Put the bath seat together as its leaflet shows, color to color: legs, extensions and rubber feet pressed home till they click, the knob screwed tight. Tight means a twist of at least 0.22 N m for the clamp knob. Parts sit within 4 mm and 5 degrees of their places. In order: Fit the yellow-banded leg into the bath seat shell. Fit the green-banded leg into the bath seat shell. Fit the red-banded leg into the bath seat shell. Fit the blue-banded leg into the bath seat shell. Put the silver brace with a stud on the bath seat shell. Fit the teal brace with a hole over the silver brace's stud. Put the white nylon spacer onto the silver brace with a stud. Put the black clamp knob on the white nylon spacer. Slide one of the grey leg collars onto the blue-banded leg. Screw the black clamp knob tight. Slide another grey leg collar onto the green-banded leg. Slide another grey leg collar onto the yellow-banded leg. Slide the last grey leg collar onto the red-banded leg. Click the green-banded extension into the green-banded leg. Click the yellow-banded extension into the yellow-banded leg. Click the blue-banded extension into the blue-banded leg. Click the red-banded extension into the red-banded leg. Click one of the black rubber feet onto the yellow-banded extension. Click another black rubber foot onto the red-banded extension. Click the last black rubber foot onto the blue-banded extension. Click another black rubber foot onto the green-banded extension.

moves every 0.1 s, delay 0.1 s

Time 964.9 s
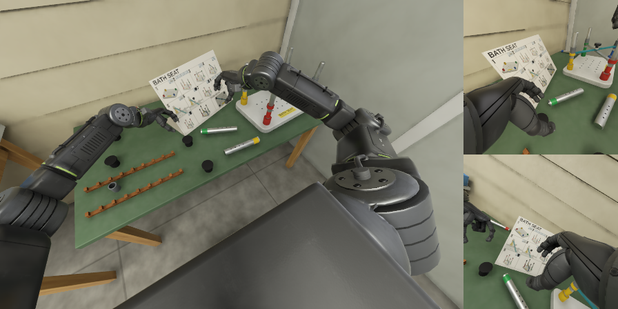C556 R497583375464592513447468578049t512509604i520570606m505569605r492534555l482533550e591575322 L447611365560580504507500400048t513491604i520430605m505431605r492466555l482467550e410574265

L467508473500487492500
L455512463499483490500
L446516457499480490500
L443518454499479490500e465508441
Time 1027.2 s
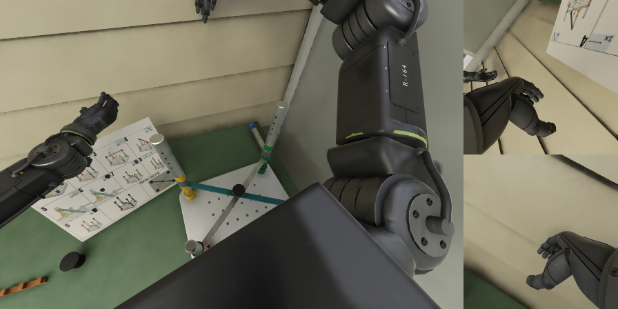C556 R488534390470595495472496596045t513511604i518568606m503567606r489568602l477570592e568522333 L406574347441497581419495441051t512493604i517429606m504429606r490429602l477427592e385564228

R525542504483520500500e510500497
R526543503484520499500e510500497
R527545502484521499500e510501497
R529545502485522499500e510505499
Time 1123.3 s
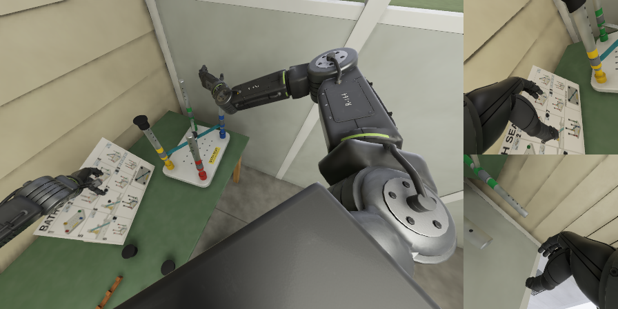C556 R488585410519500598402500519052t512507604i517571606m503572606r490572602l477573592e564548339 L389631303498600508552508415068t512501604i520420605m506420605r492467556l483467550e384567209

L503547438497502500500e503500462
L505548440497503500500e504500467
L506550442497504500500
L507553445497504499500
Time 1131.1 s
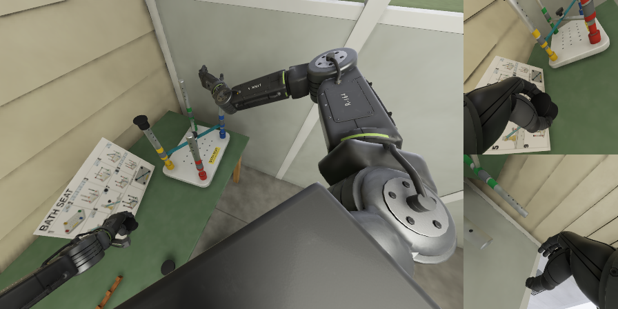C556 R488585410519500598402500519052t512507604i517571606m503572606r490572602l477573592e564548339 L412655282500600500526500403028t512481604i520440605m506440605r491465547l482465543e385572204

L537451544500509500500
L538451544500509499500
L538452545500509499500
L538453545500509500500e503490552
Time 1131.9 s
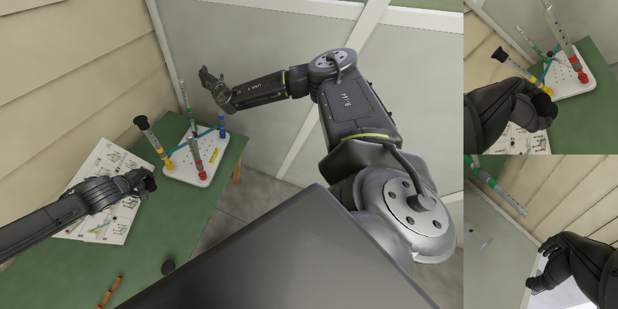C556 R488585410519500598402500519052t512507604i517571606m503572606r490572602l477573592e564548338 L436624312500600500505500400028t512481604i520440605m506440605r491465547l482465543e387568233

L540455546500509500500e519482556
L540456547500509499500e522479555
L541458547500510499500
L541459548501510499500
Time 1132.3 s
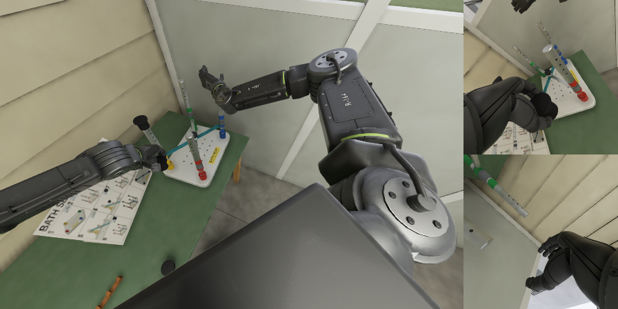C556 R488585410519500598402500519052t512507604i517571606m503572606r490572602l477573592e564548338 L447612325501600500496500400028t512481604i520440605m506440605r491465547l482465543e393562250

L541461549501511500500
L542465550501511500500
L538475545501511500500
L531489536501510500500
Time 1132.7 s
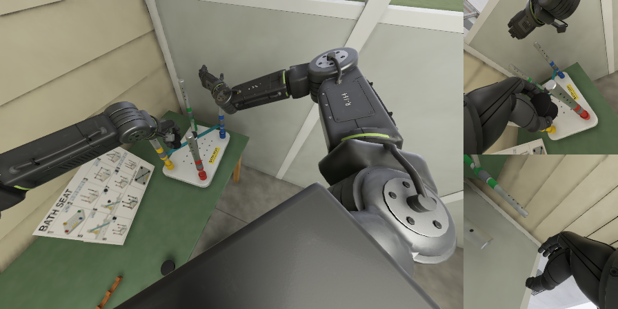C556 R488585410519500598402500519052t512507604i517571606m503572606r490572602l477573592e564548338 L459601341501600499485499401028t512481604i520440605m506440605r491465547l482465543e404556265

L521499524502508500500
hold
hold
L500501500
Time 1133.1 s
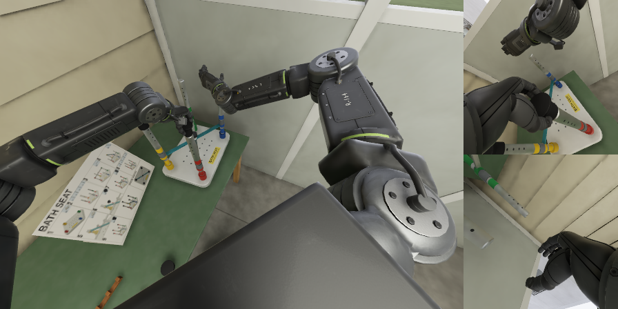C556 R488585410519500598402500519052t512507604i517571606m503572606r490572602l477573592e564548338 L466600348501600500477500403028t512481604i520440605m506440605r491465547l482465543e409557269

hold
hold
hold
hold
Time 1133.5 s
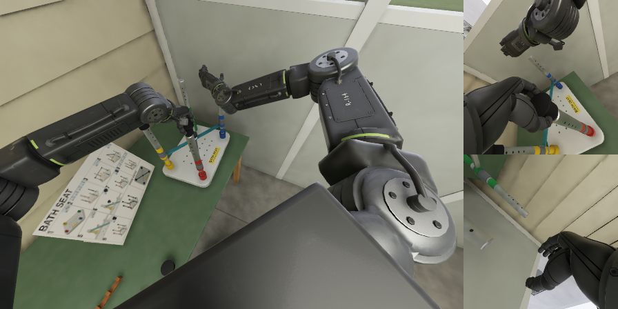C556 R488585410519500598402500519052t512507604i517571606m503572606r490572602l477573592e564548338 L466600349501600501477501403028t512481604i520440605m506440605r491465547l482465543e409557269

hold
L499499497
hold
L499499497
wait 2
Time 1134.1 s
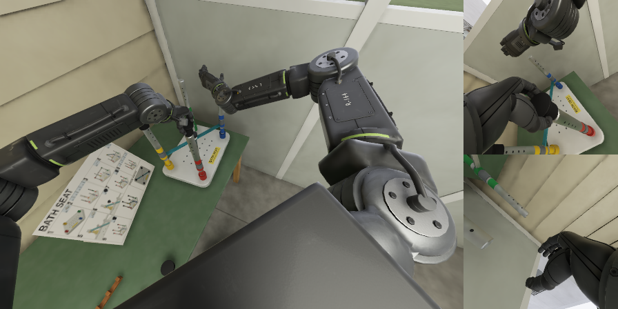C556 R488585410519500598402500519052t512507604i517571606m503572606r490572602l477573592e564548338 L466600349501600501477501403028t512481604i520440605m506440605r491465547l482465543e409557269

hold
L499502498500498498500e500500500
L499504498500497497500
L499507498500497497500
L499509498500498498500
L499511498
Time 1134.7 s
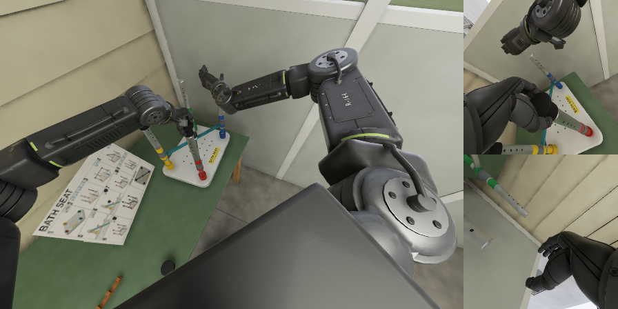C556 R488585410519500598402500519052t512507604i517571606m503572606r490572602l477573592e564548338 L466602348503600501479501402029t512482604i520440605m506439605r491465547l482465543e409558269

L500511499
L500508499
hold
hold
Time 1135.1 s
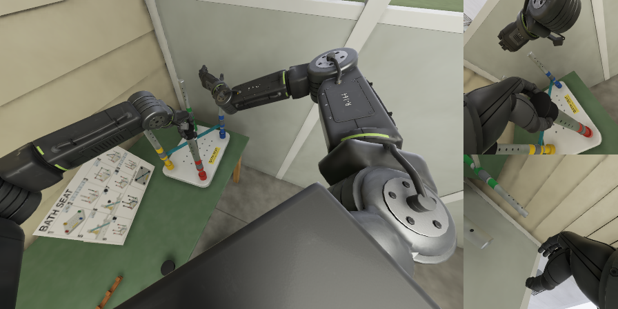C556 R488585410519500598402500519052t512507604i517571606m503572606r490572602l477573592e564548338 L466605349504600501480501402032t512483604i520439605m505438605r491465547l482465543e409560269

hold
hold
L500506498t503469490i498516496m499515496r500499500
L500512498t504463485i497520494m499519494
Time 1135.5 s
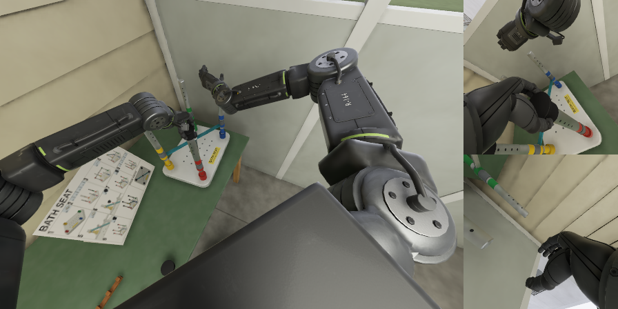C556 R488585410519500598402500519052t512507604i517571606m503572606r490572602l477573592e564548338 L466605349504600501480501402033t512484604i520438605m505438605r491465547l482465543e409560269

L499515498t504462485m499519493
L499514498i497521494
L499512498t504463485
L499512498
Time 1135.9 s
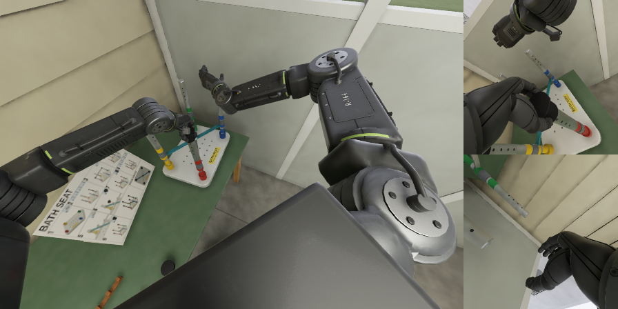C556 R488585410519500598402500519052t512507604i517571606m503572606r490572602l477573592e564548338 L466609349504600501480502402033t512483604i520438605m504438605r491464547l482465543e409562268

L499515499
L499517499
L499517499
hold
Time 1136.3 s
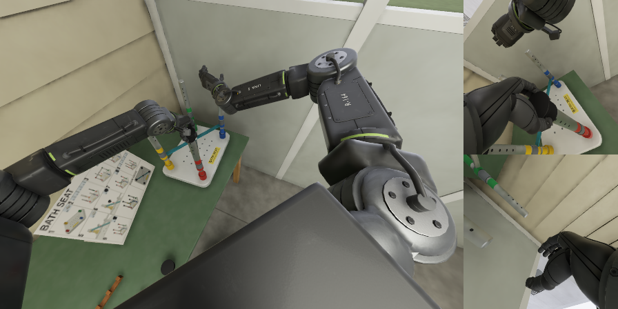C555 R487585410519500598402500519052t512507604i517571606m503572606r490572602l477573592e563548339 L465611350504600502480503402032t512483604i519439605m504438605r491464547l482465543e409564270

hold
hold
L498509499
L498504499
L498499499
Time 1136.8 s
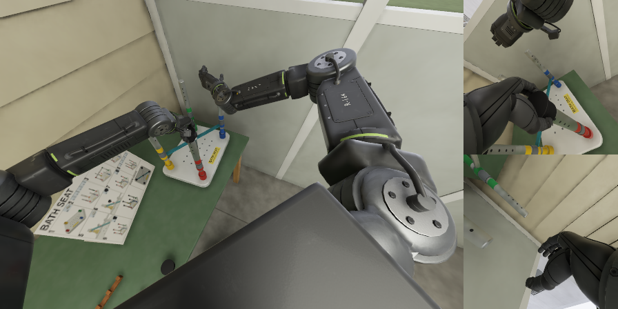C555 R487585411519500598402500519052t512507604i517571606m503572606r490572602l477573592e563548339 L465611350503600502479503402032t512483604i520439605m504438605r491464547l482465543e409563270

L498495499
L498494498
hold
hold
